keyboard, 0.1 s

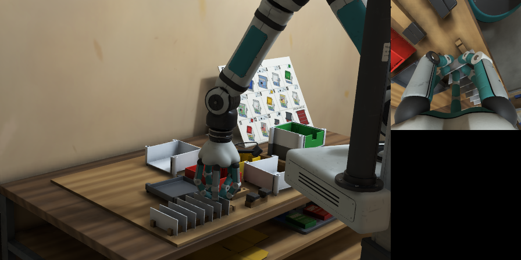R 84 595 1458, 0 100 0, -70 0 -72, 25, tips 0 -20 147, 20 -6 146, 12 16 146, -12 17 146, -20 -6 146. Base. Camera 1447, 1 28 96, 100 -5 0

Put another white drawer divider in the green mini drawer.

> x2 index -3 0 0 middle -2 -2 0 ring 2 -2 1 little 3 1 0
